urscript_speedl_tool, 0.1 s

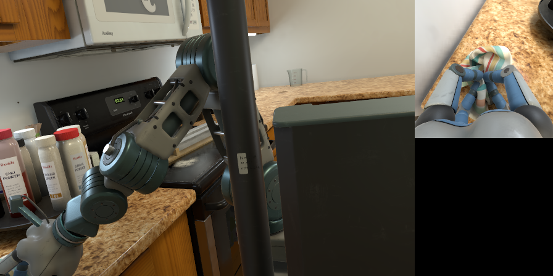R -393 352 520, -77 62 11, 54 55 64, 10, tips 0 -14 153, 10 0 151, 0 15 154, -17 0 154. Base. Camera 1297, -3 24 97, 99 14 0

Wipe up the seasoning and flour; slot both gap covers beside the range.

speedl(in_tool([0.060, -0.009, 0.067, 0.00, 0.01, -0.03]), a=5)
rq_move(255)
set_thumb([0.000, 0.000, 0.000])
set_index([0.000, 0.000, 0.000])
set_middle([0.000, 0.000, 0.000])
set_ring([0.000, 0.000, 0.000])
set_base([-0.001, 0.000, 0.01])
